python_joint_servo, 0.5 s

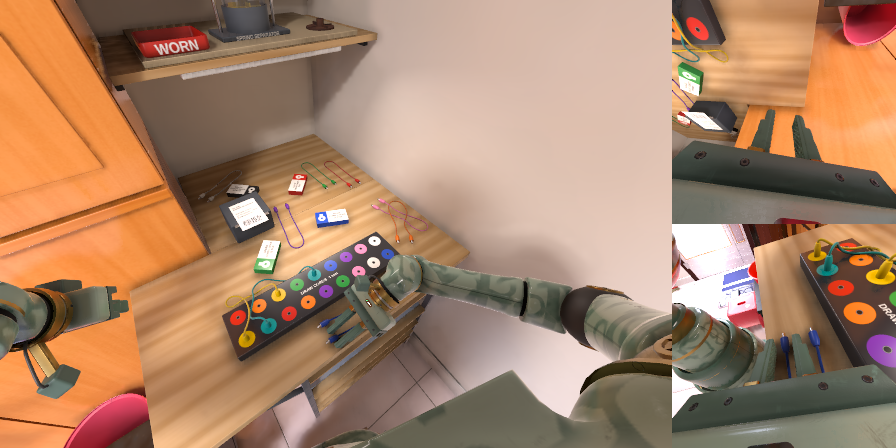R joints 24 46 -54 101 -96 63 -100, 326 -99 15, -14 82 -55, 98 18 1, 23. L joints 46 62 -51 132 75 -100 91, 449 272 171, 50 0 -87, 0 100 0, 26. Torso joints 353. Base. Head -20 47. Camera 135 -27 590, 64 -24 -73, -34 -94 0
right.servo_j([0.425, 0.810, -0.938, 1.770, -1.673, 1.091, -1.741])
right.gripper.move(0.023)
left.servo_j([0.808, 1.087, -0.889, 2.300, 1.304, -1.751, 1.580])
left.gripper.move(0.026)
torso.move(0.353)
base.move(0.000, 0.000, 0.000)
head.move(-0.351, 0.816)

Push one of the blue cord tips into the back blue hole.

right.servo_j([0.424, 0.807, -0.940, 1.766, -1.678, 1.086, -1.742])
right.gripper.move(0.000)
left.servo_j([0.809, 1.087, -0.888, 2.299, 1.305, -1.751, 1.580])
